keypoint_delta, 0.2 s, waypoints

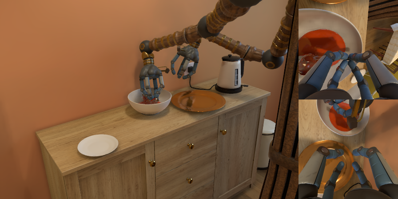R 165 545 1628, -43 90 -5, 7 9 99, 46, tips 0 -33 179, 33 0 179, 0 33 179, -33 0 179. L 4 613 1454, 11 86 -50, 92 -28 -28, 11, tips 0 15 176, 16 2 177, -1 -16 176, -15 -3 176. Camera 1526, -1 40 92, 100 3 0

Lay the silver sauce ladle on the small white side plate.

R500500500500500496500501505t500500500i500500500m500500500r500500500 L503456474483528554504519551t500496498i492498496m501507496r508503496
